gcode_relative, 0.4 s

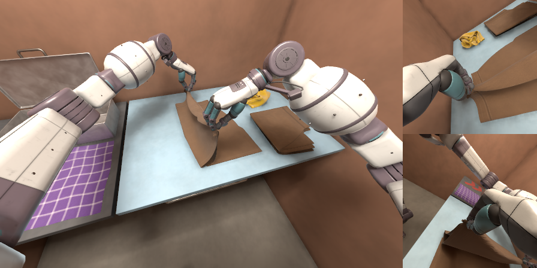R 539 -36 1073, -6 24 -97, -25 93 25, 0, tips 19 54 151, 25 71 154, 6 68 153. L 924 119 985, -2 4 -100, -47 88 4, 0, tips 17 -59 149, 29 -65 153, 5 -70 155. Base. Head 3 49. Camera 209 4 1405, 66 3 -75, 5 -100 0

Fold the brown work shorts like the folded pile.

T1 G91 G1 X10.5 Y-32.8 Z-30.6 A2.8 B0.4 C0.3 S0.0
T2 G91 G1 X6.6 Y-18.0 Z-15.3 A1.3 B0.4 C0.0 S0.0
